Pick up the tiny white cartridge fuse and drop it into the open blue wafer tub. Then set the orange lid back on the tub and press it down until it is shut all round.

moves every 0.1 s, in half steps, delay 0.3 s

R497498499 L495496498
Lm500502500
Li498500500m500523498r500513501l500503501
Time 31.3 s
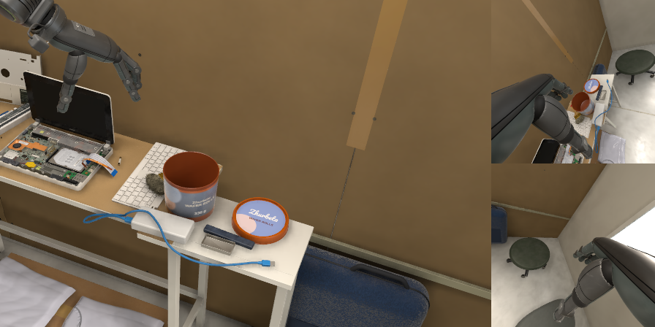C541 R604679281500600500590500543114t518487647i525624648m505625649r485625645l467623622e519661223 L445663478500600500410500457114t518513647i525376648m505376649r485375645l467377622e342577483

Li495500500m500552482r500549492l502526508
Li494500499m502564454r502570465l507563495
Li495500499m503546449r503559437l509572462
Lm502520464r503528445l506547446
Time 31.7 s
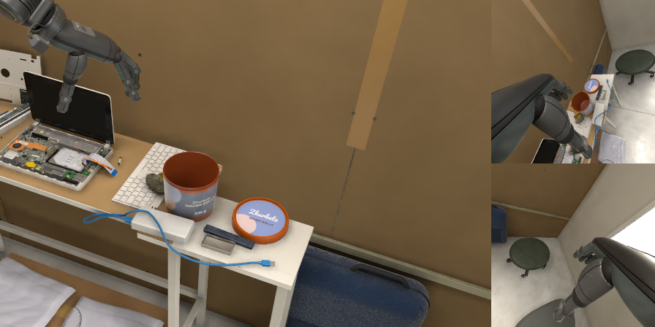C541 R604679281500600500590500543114t518487647i525624648m505625649r485625645l467623622e519661223 L445663478500600500410500457112t518513647i524376648m505390648r485383645l467380624e342578484

Lr501505470l502514457
L494496500m500502492l499498481
Lm500500494r500500497l500498494
Ll501499497
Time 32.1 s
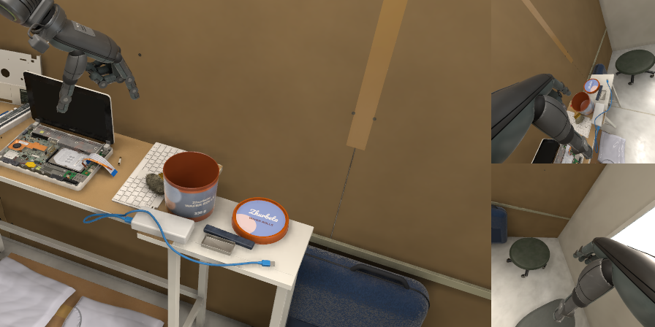C541 R604679281500600500590500543114t518487647i525624648m505625649r485625645l467623622e519661223 L445663478500600500410500457083t518513647i518376647m507448595r488452583l475456583e342578484

R499500498 Ll501500498
R499506498e501508504 L493504498e498512501
R499520498e501522504 L493518498e498528501
R497536499e501538504 L495536498e494558502
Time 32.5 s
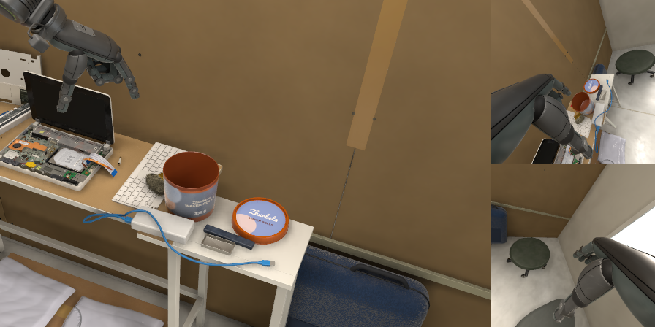C541 R604679281500600500590500543114t518487647i525624648m505625649r485625645l467623622e519661223 L445663478500600500410500457083t518513647i518376647m507448589r488452579l475453572e343577483

R497554499e500554504 L496552500e489592504
R497564499e498562505 L496562500e483620507
R499562498e498560505 L496562500e487610505
R497558499e500558504 L495558498e493586503
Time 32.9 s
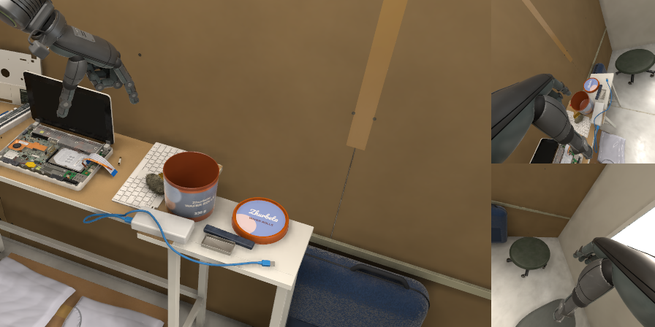C541 R604683281500600500590500543114t518487647i525624648m505625649r485625645l467623622e519663224 L445667478500600500410500457083t518513647i518376647m507448588r488452578l475454571e342580484

R499556496e501558504 L495556498e496576501
R499554496e501558504 L497552497e500562500
R499556496e501560504 L497554499e498566501
R499556498e501560504 L496554500e500564500
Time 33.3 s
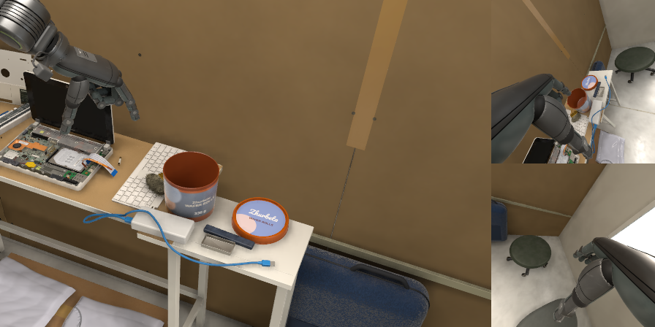C541 R604693282500600500590500543114t518487647i525624648m505625649r485625645l467623622e518673224 L445677478500600500410500457083t518513647i518376647m507448588r488452578l475454571e340596484

R497556499e501558504 L496554500e498566501
R497550499e503556503 L496550500e502548499
R497540499e505550502 L495538498e517494493
L495522498e517480493
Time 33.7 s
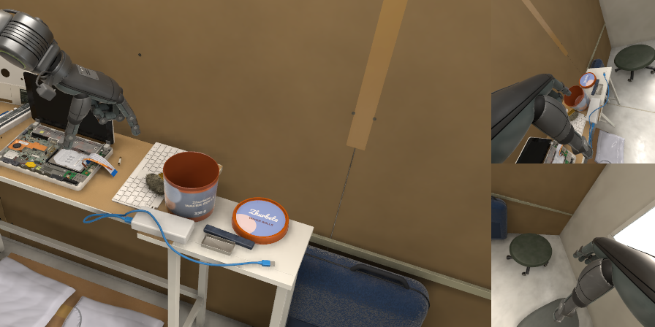C541 R604702281500600500590500543114t518487647i525624648m505625649r485625645l467623622e518682224 L445686478500600500410500457083t518513647i518376647m507448588r488452578l475454571e340606484

R499510498
hold
hold
L494498500
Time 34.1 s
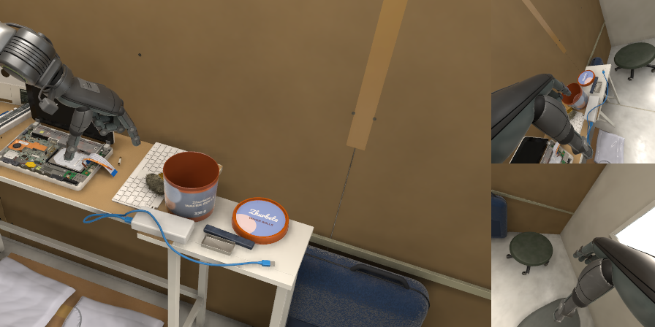C541 R604708281500600500590500543114t518487647i525624648m505625649r485625645l467623622e519690223 L445692478500600500410500457083t518513647i518376647m507448588r488452578l475454571e342608484

hold
hold
hold
hold
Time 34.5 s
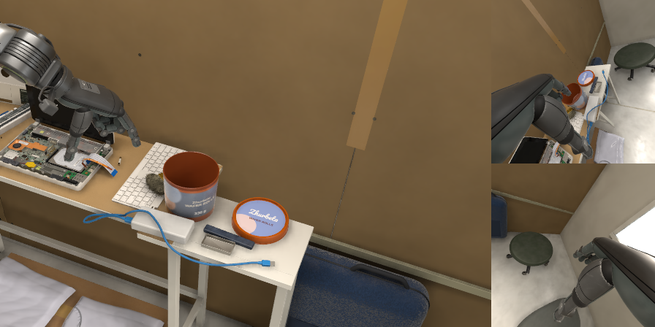C541 R604709281500600500590500543114t518487647i525624648m505625649r485625645l467623622e519691223 L445693478500600500410500457083t518513647i518376647m507448588r488452578l475454571e343607483

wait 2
L492506523500506500500t500497501i500510502
L492514544500512500500t500493501i500513502
L490520562500514500500t500490501i500515501
L489520569500514500500t500489500i500512500e506484498
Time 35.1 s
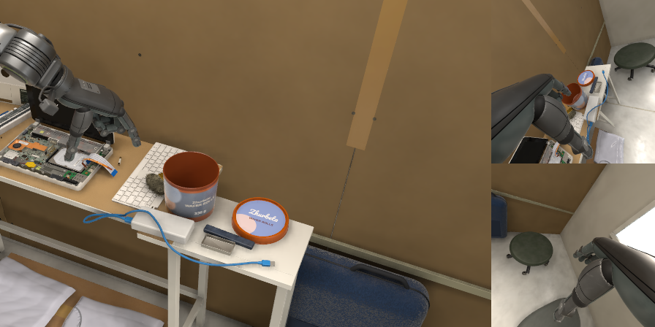C541 R604709281500600500590500543114t518487647i525624648m505625649r485625645l467623622e519691223 L445693478500600500409500457083t518513647i518376647m507448588r488452578l475454571e342607484

L486520572502514499500t500490500i500511500e484528502
L486520572502514499500t500490500i500510500
L486522574501516497500t500490500i500510500
L487524581499518498500t500489500i500511500
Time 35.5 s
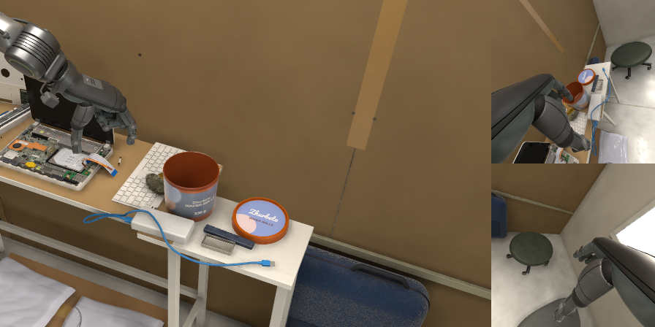C541 R604709281500600500590500543114t518487647i525624648m505625649r485625645l467623622e519691223 L444696488499600499407499464061t518501648i518395649m507448588r488452578l475454571e344601483

L486528585500520500500t500489500i500511500
L487534593502522499500t500490500i500511500
L487542602504526500500t500490500i500511500
L486550611506528500500t500490500i500511500
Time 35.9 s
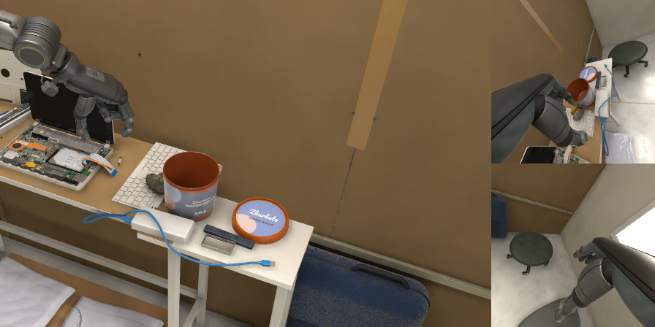C541 R604709281500600500590500543114t518487647i525624648m505625649r485625645l467623622e519691223 L443700501500600500404500472042t518488648i518408649m507448588r488452578l475454571e339613483

L486560617509532501500t500490500i500512500
L486572617513534501500t500489500i500505500
L488584610519534503500t500489500i500505500
L490594599525534503500t500489500i500503500
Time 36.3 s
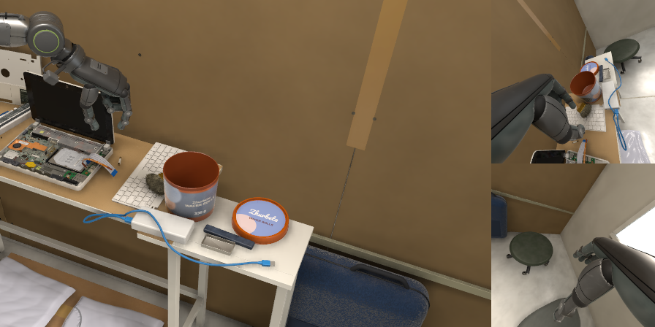C541 R604709281500600500590500543114t518487647i525624648m505625649r485625645l467623622e519691223 L441707518500600501401500486023t518476648i518421649m507448588r488452578l475454571e337636484

L490604584532534505500t500495498i501510498m500500499r500500499l500500499
L490604566536530503500t500500499i500501500m501500500r500500501
L491596547536524503500t500499500i500499500m500500501
L493576531533518502500t500494499i500503499m500500499r500499500
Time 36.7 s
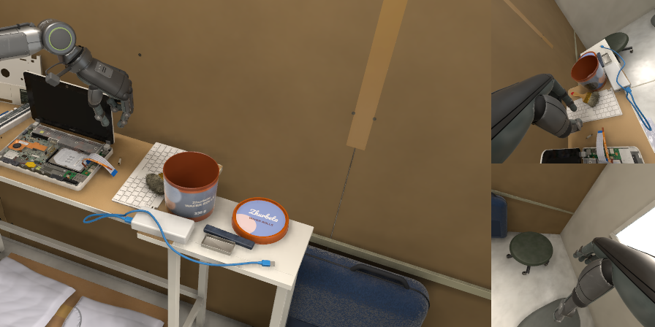C541 R604709282500600500590500543114t518487647i525624648m505625649r485625645l467623622e519691223 L439721536500599510400499504007t518463648i519428650m507448588r488452578l475454571e345658484

L494554517527512502500t501485496i502514495m500500496r500500497l501499497
L497534508518508502500t500500501i500498500m500501500r500500499l501500500
Lt500504502i499493502m500500502r500500501
Lt499506502
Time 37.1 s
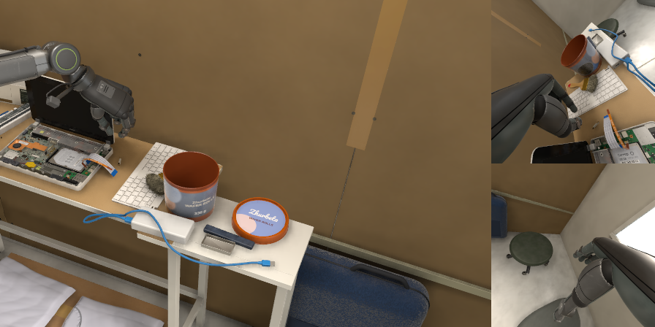C541 R604709282500600500590500543114t518487647i525624648m505625649r485625645l467623622e519691223 L438736545501596527402496517001t518459647i519433648m507448588r488452578l474453570e351672482

L497500499l500500501
hold
hold
hold
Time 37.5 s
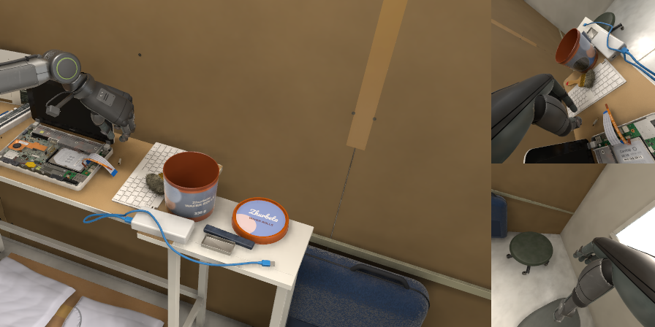C541 R604709281500600500590500543114t518487647i525624648m505625649r485625645l467623622e519691223 L438739546501595533402495520003t518460648i519429649m508448589r488452579l475453571e352675480

hold
hold
L499494496
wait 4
L496510500502492499500
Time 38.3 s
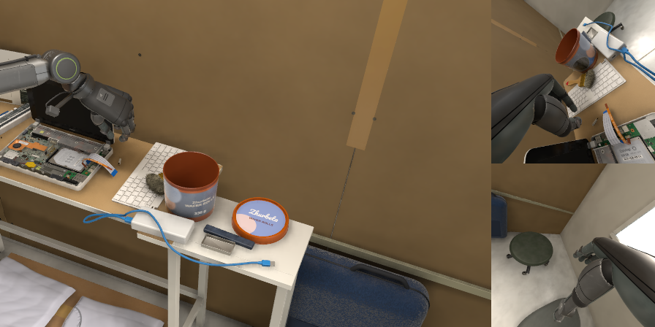C541 R604709282500600500590500543114t518487647i525624648m505625649r485625645l467623622e519691223 L438739546501594533402495520003t518460648i519429649m508448589r488452579l475453571e351675480

L492524501502482499500
L488540503500472500500
L489550504500466500500
L493560509500468500500
L499566513502476499500
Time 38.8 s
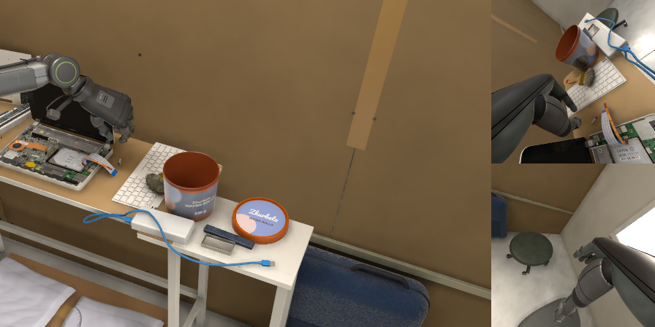C541 R604709281500600500590500543114t518487647i525624648m505625649r485625645l467623622e519691223 L437742546499594533401494514003t518460648i519429649m508448589r488452579l475453571e351676480

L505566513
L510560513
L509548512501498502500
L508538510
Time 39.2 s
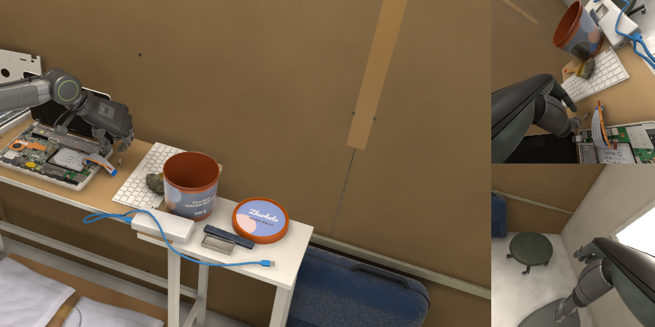C541 R604709281500600500590500543114t518487647i525624648m505625649r485625645l467623622e519691223 L436751548494594532400495498003t518460648i519429649m508448589r488452579l475453571e352682477

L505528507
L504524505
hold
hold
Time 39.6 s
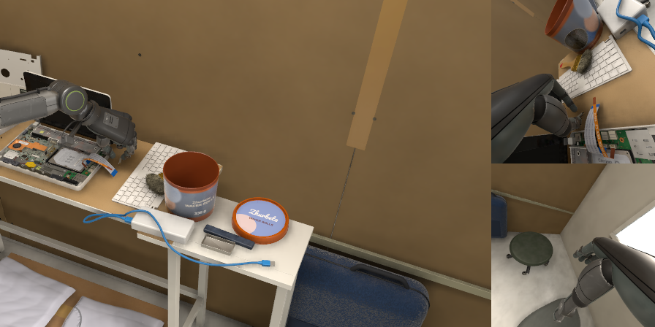C541 R604709282500600500590500543114t518487647i525624648m505625649r485625645l467623622e519691223 L437760550493594532400494496003t518460648i519429649m508448589r488452579l475453571e358688475

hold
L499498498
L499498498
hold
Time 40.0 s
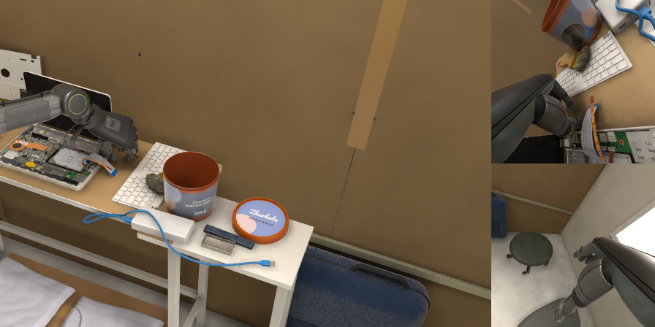C541 R604709282500600500590500543114t518487647i525624648m505625649r485625645l467623622e519691223 L438762551493594532400494496003t518460648i519429649m508448589r488452579l475453571e361690475

L499496498
L496486495
L494472491502498499500
L494456490501494497500
L496448489501488497500
L506450500500478496500
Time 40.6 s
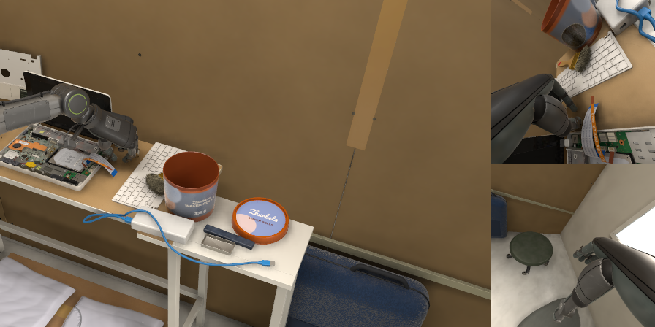C541 R604709281500600500590500543114t518487647i525624648m505625649r485625645l467623622e519691223 L438762551493594532400494496003t518460648i519429649m508448589r488452579l475453571e361690475

L517462510500468494500
L528468521501458491500
L532472526501454491500
L532474526501452491500
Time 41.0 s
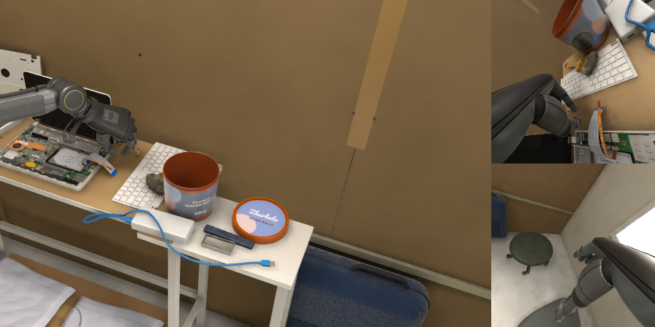C541 R604709281500600500590500543114t518487647i525624648m505625649r485625645l467623622e519691223 L437755550492594532401495488003t518460648i519429649m508448589r488452579l475453571e356687475

L532472526503452490500
L531472524503452490500
L531474524503452490500
L529476523502456493500
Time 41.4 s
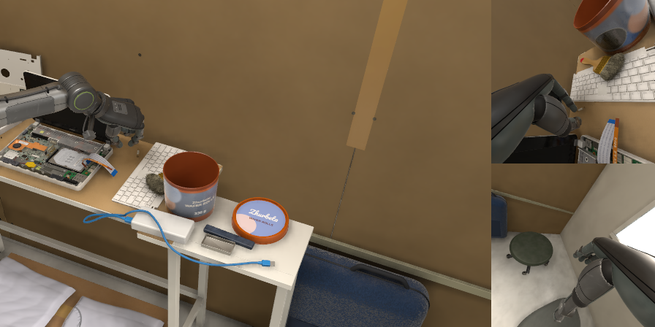C541 R604709282500600500590500543114t518487647i525624648m505625649r485625645l467623622e519691223 L442751554489595530407500464003t518460648i519429649m508448589r488452579l475453571e359687476

L525478520502460493500
L519482514502470495500
L514486509503478497500
L507490506
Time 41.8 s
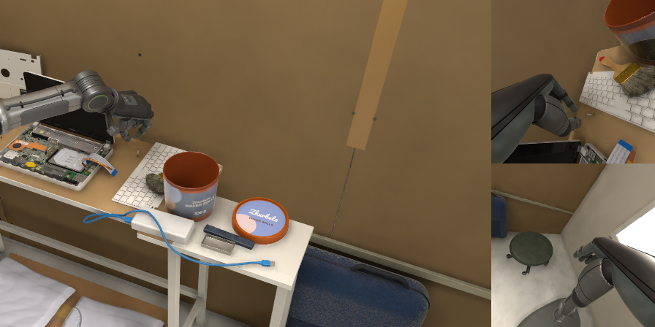C541 R604709281500600500590500543114t518487647i525624648m505625649r485625645l467623622e519691223 L447747558486595527419504441003t518460648i519429649m508448589r488452579l475453571e366689477

L503494503500494500500
hold
L499498498500498500500
hold
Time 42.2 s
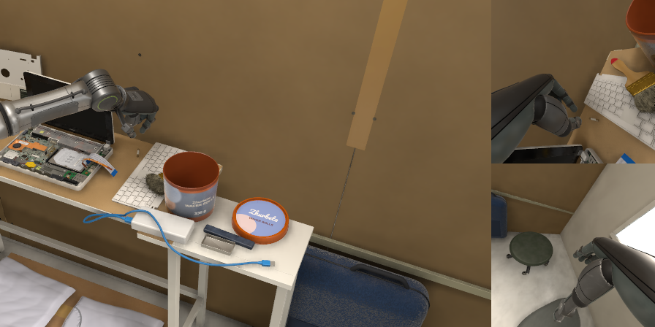C541 R604709281500600500590500543114t518487647i525624648m505625649r485625645l467623622e519691223 L449745560484595526427506432003t518460648i519429649m508448589r488452579l475453571e371690477

hold
hold
hold
Lt500505502i499492502
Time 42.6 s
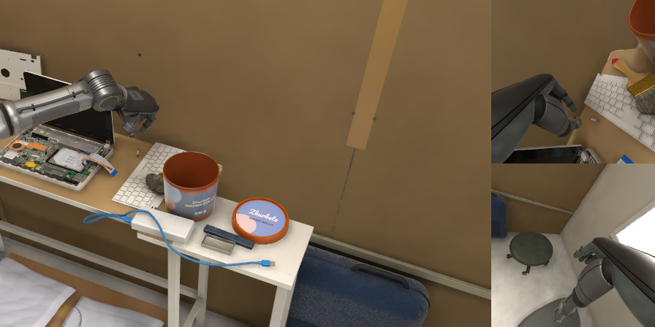C541 R604709281500600500590500543114t518487647i525624648m505625649r485625645l467623622e519691223 L449745560484595525427506431003t518460648i519429649m508448589r488452579l475453571e371690477

Lt499521503i498475503
Lt500535503i498458501
L499496498t500545498i499457497
Lt501534496i501472495
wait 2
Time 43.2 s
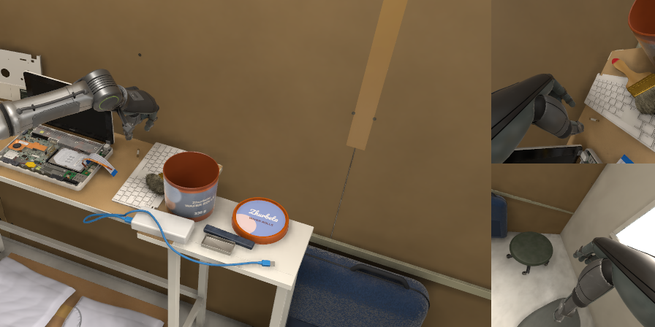C541 R604709281500600500590500543114t518487647i525624648m505625649r485625645l467623622e519691223 L449745560484595525427506431035t517479651i517404653m508448589r488452579l475453571e371690477

hold
hold
hold
hold
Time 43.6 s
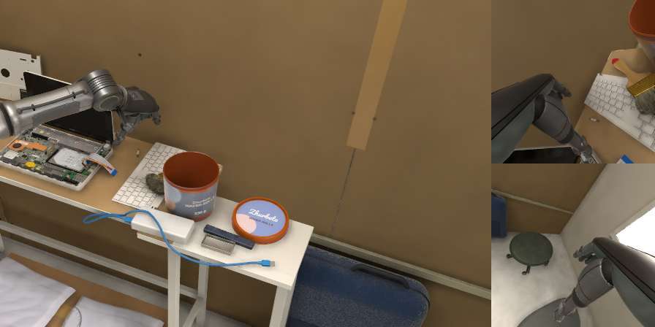C541 R604709281500600500590500543114t518487647i525624648m505625649r485625645l467623622e519691223 L450745560484595525427506431080t518512647i518380649m508448589r488452579l475453571e371690477

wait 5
Lt500494501i500501500
Lt500491501i500504500
Lt500489501i500507500
Lt500489500i500506499
Lt500489500
Lt500489500i500505499
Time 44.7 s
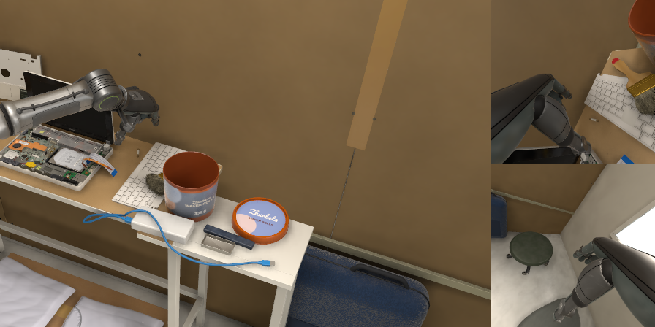C541 R604709281500600500590500543114t518487647i525624648m505625649r485625645l467623622e519691223 L450745560484595525427506431070t518506648i518387651m508448589r488452579l475453571e371690477

Lt500491498i500507500
Lt500490491i500510496
Lt500489484i500511490
Lt501490482i500510485
